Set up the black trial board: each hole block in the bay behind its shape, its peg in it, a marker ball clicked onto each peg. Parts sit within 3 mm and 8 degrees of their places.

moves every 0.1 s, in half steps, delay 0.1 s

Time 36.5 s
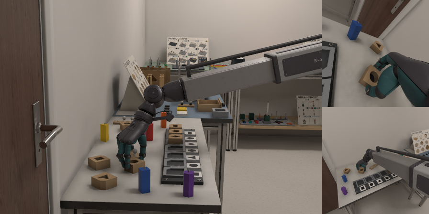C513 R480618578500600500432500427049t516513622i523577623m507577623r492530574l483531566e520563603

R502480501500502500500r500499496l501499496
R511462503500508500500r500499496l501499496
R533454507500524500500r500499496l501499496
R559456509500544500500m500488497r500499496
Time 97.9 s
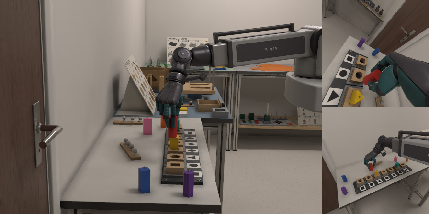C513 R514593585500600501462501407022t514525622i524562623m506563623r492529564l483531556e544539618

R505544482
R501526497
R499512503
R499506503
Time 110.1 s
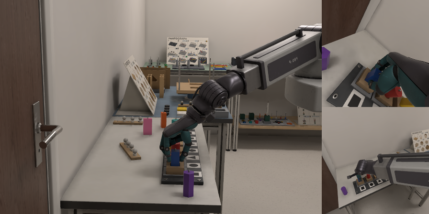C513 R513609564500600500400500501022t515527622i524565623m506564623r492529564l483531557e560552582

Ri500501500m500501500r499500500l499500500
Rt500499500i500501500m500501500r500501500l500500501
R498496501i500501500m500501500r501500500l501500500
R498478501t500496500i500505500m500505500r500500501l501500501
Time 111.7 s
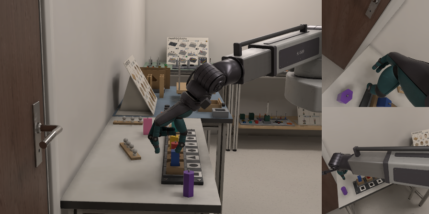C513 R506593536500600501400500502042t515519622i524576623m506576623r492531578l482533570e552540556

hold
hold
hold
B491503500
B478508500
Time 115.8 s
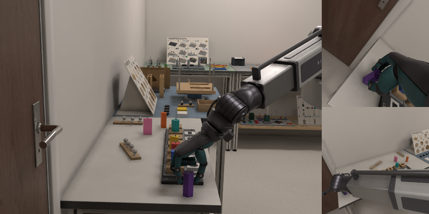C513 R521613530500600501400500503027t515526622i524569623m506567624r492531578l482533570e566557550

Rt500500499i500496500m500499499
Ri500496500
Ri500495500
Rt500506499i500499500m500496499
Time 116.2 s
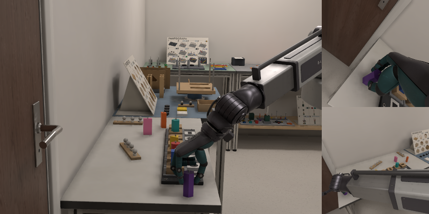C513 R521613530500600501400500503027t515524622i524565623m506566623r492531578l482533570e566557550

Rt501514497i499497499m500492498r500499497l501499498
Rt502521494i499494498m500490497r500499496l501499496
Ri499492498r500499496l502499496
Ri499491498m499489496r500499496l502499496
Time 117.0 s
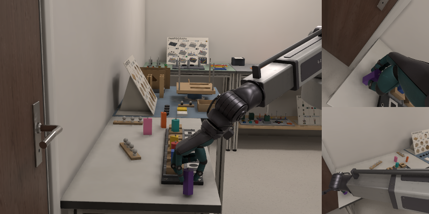C513 R521608531500600500400500504023t516527622i524566623m506565623r492529571l484530561e566553551

R495402558500518500500
R494396580500524500500r500499496l500500498
R494406594500530500500
R493436601501532502500r500500496l500500499
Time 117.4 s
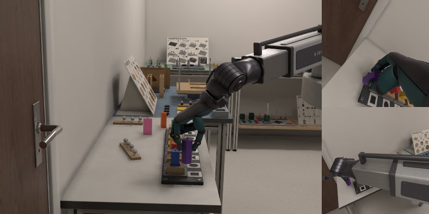C513 R520587547500600500402500522023t516527622i524566623m506565623r492528567l484530558e567535561

R493466601501534502500
R493486601500534500500
R493496601502532499500
R491500602503532501500
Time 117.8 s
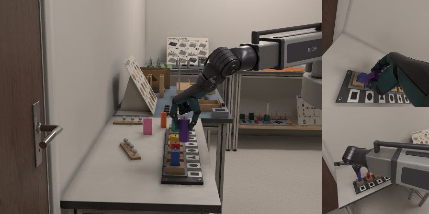C513 R519583569499600499411500545023t516527622i524566623m506565623r492528566l484531557e566531574

R493500601503532501500
R493500601502534499500
R493500601502534499500
R493500601503532501500
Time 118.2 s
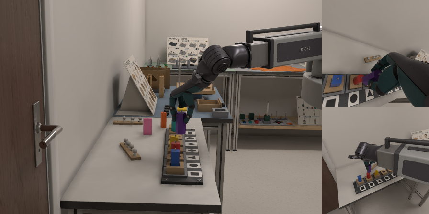C513 R518583593499600500426499568023t516527622i524566623m506565623r492528566l484531557e563531587

R493502601501532502500
R491506602500532500500
R492510599502532499500
R494526589503530501500
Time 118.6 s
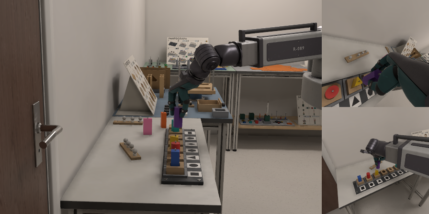C513 R517584614499600500444499583023t516527622i524566623m506565623r492528566l484531557e559532600

R494542571503524501500
R497554544502514499500
R497556521502506499500
R499542507
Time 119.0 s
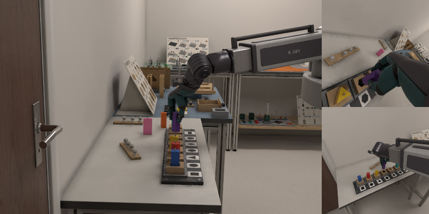C513 R516594622499600501452498588023t516527622i524566623m506565623r492528566l484531557e557541606

R499526503
R498514501
R499508503
Rt500518494r500501498
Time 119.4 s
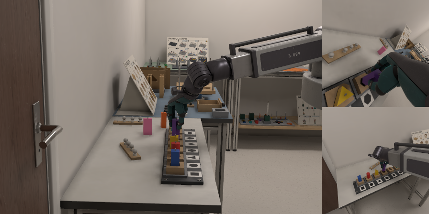C513 R516598622499600502452498588023t516527622i524566623m506565623r492528566l484531557e556544606

hold
hold
R497502504499500498500
R497506504498498496500
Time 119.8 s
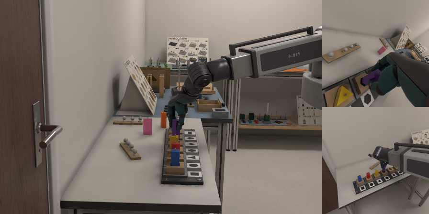C513 R516599623500600501452499588023t515527622i524566623m506565623r492529565l483531557e556544606

R498508505498496496500
R498510505
R499510503
R498510501
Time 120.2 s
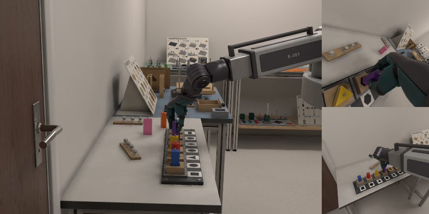C513 R516601623501600501451500587023t515527622i524566623m506565623r492529565l483531557e556546607

R498510501
R498510501
R498510501
R499512503
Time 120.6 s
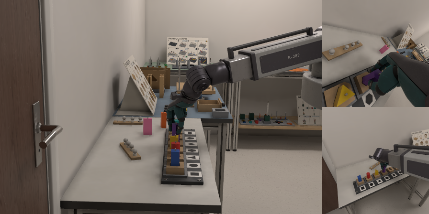C513 R516603623501600501451500587023t515527622i524566623m506565623r492529565l483531557e556548607

R499512503
R499510503
R498510501
R498510501
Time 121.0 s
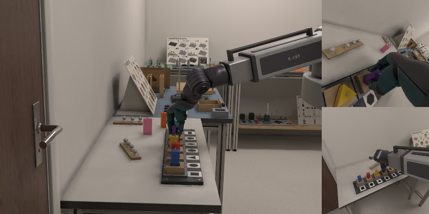C513 R516606623501600501451500587023t515527622i524566623m506565623r492529565l483531557e555550607

R498510501
R499510503t501518495m500488495r499500498
R499510503
R499510503
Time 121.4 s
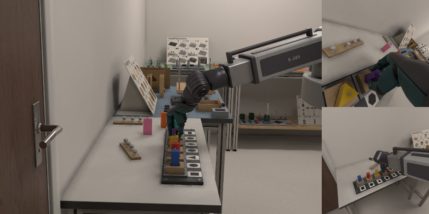C513 R516608623501600501451500587023t515527622i524565623m507565623r492528565l483531557e555552607

R498508501
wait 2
Rt501514496i499494499m499491497
R499502503t500505499i500498500m500497499r500500499
R499500503t500499500i500501500m500501500r500500501l501500500
Rr499500500l501500500
Rt500499500i500501500m500501500r500500499l499500500
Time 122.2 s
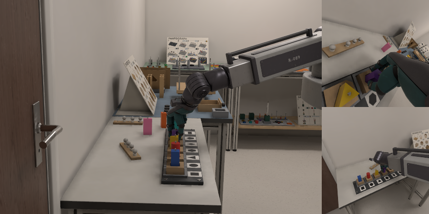C513 R516608623501600501451500587027t515525622i524567623m507566623r492528565l483531556e555552607

R498498501i500501500m500501500r500500499l499500500
R498480501t500497500i500503500m500503500
R498458501t500494500i500507500m500507500r500500503l500500502
R499442503t500496500i500506500l500500508
R498436505t500503500i500499500m499500500r500502509l500501510
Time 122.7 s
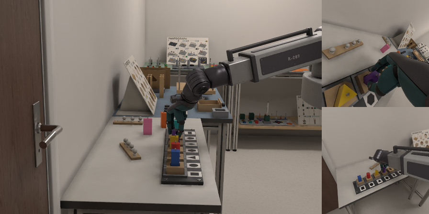C513 R516602623501600501451500587036t515521622i524572623m507572623r492528567l482531557e556545607

R491456518500504500500i500497500l500501506
R482484537500508500500m500497500r500501505
R468498568500514500500r500501503l500501502
R457500596500518500500r499501503l500501505
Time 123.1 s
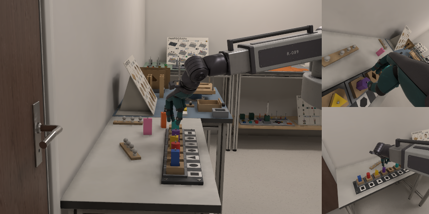C513 R512594631501600501456500590030t515525622i524570623m506570623r492530575l482532565e551541613

R450500613500522500500r499501503l500501505
R448502618500524500500
R446502619501524502500
R448500618501522502500l500500501
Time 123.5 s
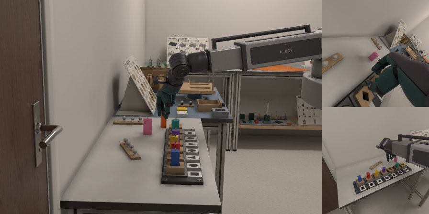C513 R503594653501600500470501595030t515525622i524570623m507570623r491531578l482532570e536541632

R448500618501522502500l500500501
R450500613501522502500
R459500591503518501500
R473502564503514501500
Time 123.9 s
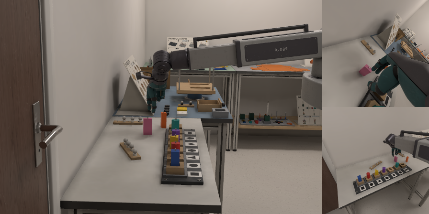C513 R491594679500600499487501599030t515525622i524570623m507570623r491531579l482532570e522541650

R485510534
R494516512
R499520503
R500518500
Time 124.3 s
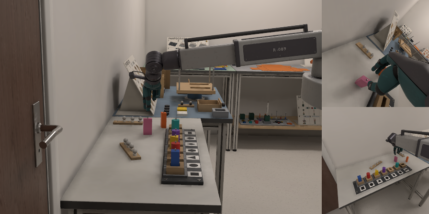C513 R489597683500600500490500600030t515525622i524570623m507570623r491531579l482532570e520544653

R500512500
hold
hold
hold
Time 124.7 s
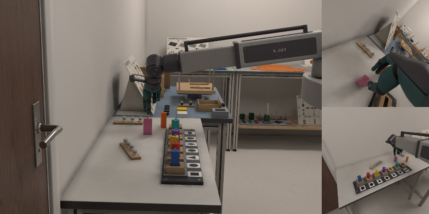C513 R489599683500600500490500600030t515525622i524570623m507570623r491531579l482532570e520545653

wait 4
R499518498
R499538498500502500500
R498548501
R498550501t500503500i500498500m500498500
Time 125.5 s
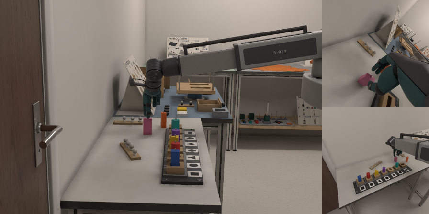C513 R489607683500600500491500600030t515525622i524570623m507570623r491531579l482532570e519551653

R498542501t500506500i500495500m500494500
R500528500t500506500i500494500
R500516500t500506500i500494500m500494500
Rt500506499i500494499m500494499
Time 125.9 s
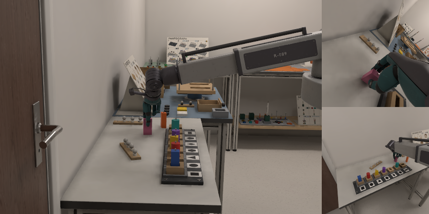C513 R489612683500600500491500600016t515532622i524563623m507563623r491531579l482532570e519557653

R498502501t500505500i500494499m500494500
Rt500500499m500497500
Rt500505498i499500500m500498499
Rt501513495i498498499m499496497r501499496l501500498
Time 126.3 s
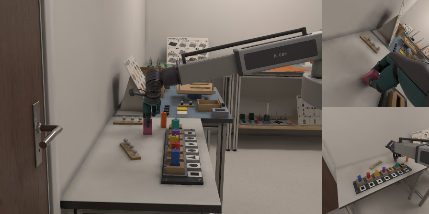C513 R489612683500600500491500600013t515532622i524560622m507560623r491531579l482532570e519557653

Rt502519492i498495498m499493496l502499496
Rt502518493i499492498m499492496r500499496
Rt501516494i499491498m500491496r500499496l501499496
Rt501515494r500499496l501499496
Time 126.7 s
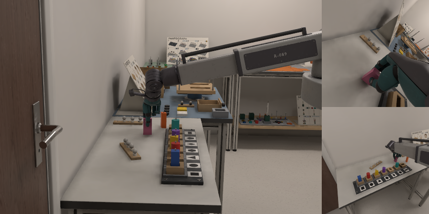C513 R489612683500600500491500600011t516535621i524562623m506561623r492530575l483531565e519557653

Rr500499496l501499496
Rr500499496l501500496
R501496502r500499496l501500497
R503480501499498498500r500499496l500500497
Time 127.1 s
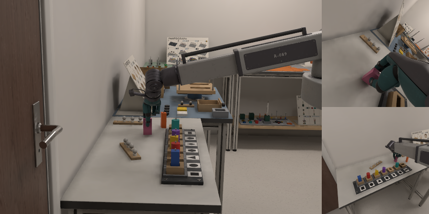C513 R489612683500600500491500600011t516535621i523561623m507561622r492528569l484530560e519557653

R504460500500492500500t501515494r500499496l500500498
R515436499500476500500
R529426500500458500500r500500497l500501499
R539444499501444502500
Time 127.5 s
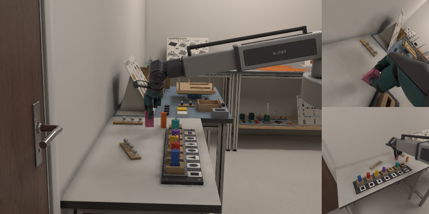C513 R494598682500600500468500595011t515535621i523561623m507561622r492528566l483531557e528546654

R546474498502434504500
R549492496502430504500r500501497
R549498496501428502500
R549500496501428502500
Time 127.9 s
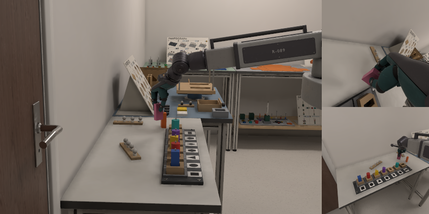C513 R503596682498600501429498570011t515535621i523561623m507561622r492529565l483531557e550543660

R550502498499428503500
R548502499499430503500
R547502500499432503500
R540502501499440503500
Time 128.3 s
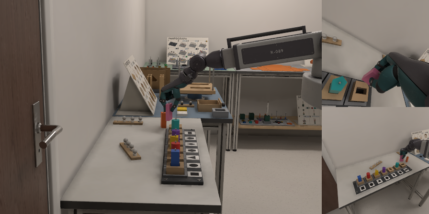C513 R515596681496600500402496518011t515535621i523561623m507561622r492529564l483531557e566543670

R531500501499450503500
R520502499498468501500
R508506498497486499500
R500514500
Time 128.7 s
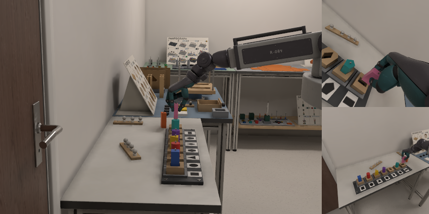C513 R519597680495600499400495498011t515535621i523561623m507561622r492529564l483531557e571543675

R498518501
R498514501
hold
hold
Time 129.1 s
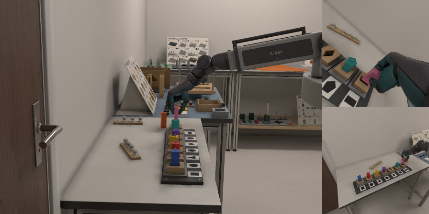C513 R519599680495600498400495498011t515535621i523561623m507561622r492529564l483531557e571545676

R500502500
hold
hold
R497500499
R497504499500502500500t501514495
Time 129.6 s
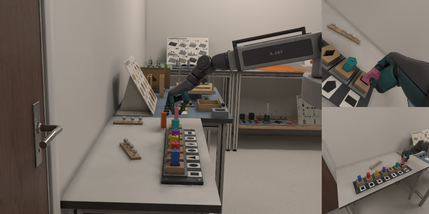C513 R519599680495600498400495499011t515535621i523561623m507561622r492529564l483531557e571545676

R496508500500506500500
R496510500
R497510499
R500512500
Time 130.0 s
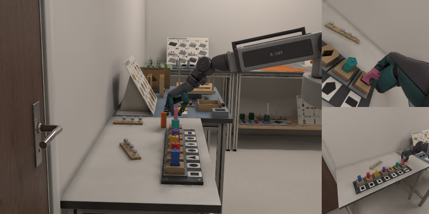C513 R518602680495600499400495501011t515535621i523561623m507561622r492529564l483531557e571547675

R500512500
R498512501
R498510501
R498510501
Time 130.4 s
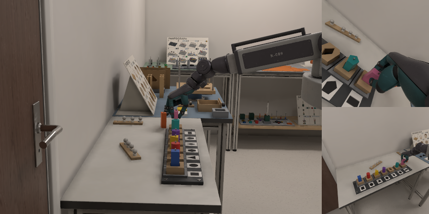C513 R518604680495600499400495501011t515534621i523561623m507561622r492529564l483531557e570549675

R498510501
R498512501
R500512500
R500512500
